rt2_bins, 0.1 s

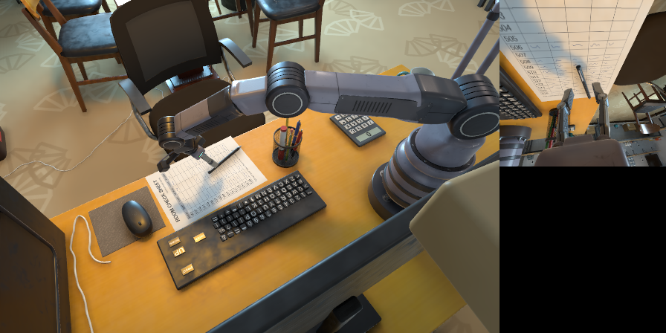R 545 128 64, -14 -40 -90, 94 -33 0, 34. Camera 210 590 781, 24 -54 -80, -92 -39 -1

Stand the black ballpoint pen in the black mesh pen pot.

0 128 127 120 128 128 127 161
